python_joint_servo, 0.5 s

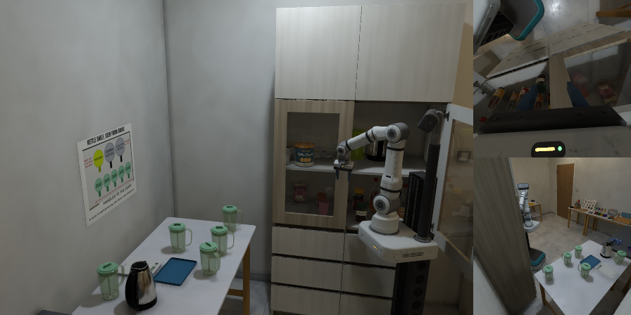R joints 65 -8 128 -19 53 73, 159 -344 456, -17 -24 -95, 79 -61 1, 60. Torso joints 600. Base. Camera 1236 1852 1255, -17 -95 -27, -98 18 -1
arm.servo_j([1.128, -0.141, 2.236, -0.332, 0.921, 1.282])
arm.gripper.move(0.060)
torso.move(0.600)
base.move(0.000, 0.000, 0.000)

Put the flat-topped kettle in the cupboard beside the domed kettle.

arm.servo_j([0.834, 0.114, 2.147, -0.471, 0.916, 1.804])
